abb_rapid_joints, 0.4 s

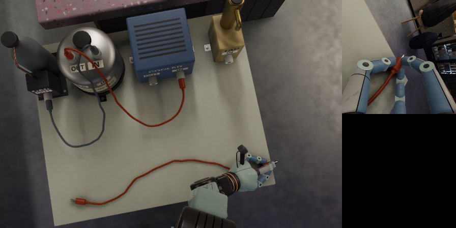R joints 28 48 121 53 -53 61, 343 -401 17, 14 -84 -53, -82 -40 41, 14, tips 0 -15 144, 11 6 147, -13 11 146. Torso joints 251. Base. Camera 419 -118 1096, 12 -2 -99, -17 -99 0
MoveAbsJ [28.0,48.1,120.8,52.7,-52.9,61.2], vmax, fine, tool0;
g_MoveTo 13.8;
Set_thumb [0.0,-15.5,144.5];
Set_index [10.7,5.7,146.7];
Set_middle [-13.0,11.2,145.8];
Set_torso [250.7];
Set_base [0.0,0.0,0.0];

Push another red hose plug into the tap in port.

MoveAbsJ [28.2,46.1,122.3,51.9,-52.7,61.3], vmax, fine, tool0;
g_MoveTo 0.0;
Set_thumb [0.0,-8.5,141.4];
Set_index [-3.8,-2.4,137.7];
Set_middle [-1.9,1.1,138.8];
Set_base [0.2,0.0,0.0];
